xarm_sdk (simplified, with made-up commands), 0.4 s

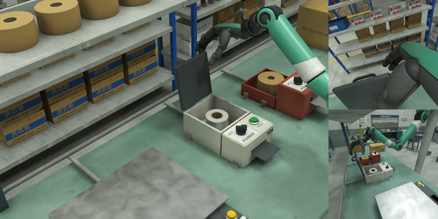R 862 85 214, 27 63 -73, 91 -42 -2, 94, tips 21 1 153, 30 115 155, 6 115 155. Camera -26 1101 913, 61 -55 -57, -69 -72 -5
arm.set_servo_cartesian([862.1, 85.2, 214.1, -178.2, -43.4, 63.9])
arm.set_gripper_position(669)
arm.move_thumb(21.4, 0.8, 153.3)
arm.move_index(29.5, 114.8, 154.8)
arm.move_middle(6.3, 114.9, 154.7)

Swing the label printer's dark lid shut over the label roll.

arm.set_servo_cartesian([858.6, 107.1, 204.0, -178.8, -43.4, 63.9])
arm.set_gripper_position(670)
arm.move_thumb(21.5, 0.1, 153.3)
arm.move_middle(6.3, 115.0, 154.7)
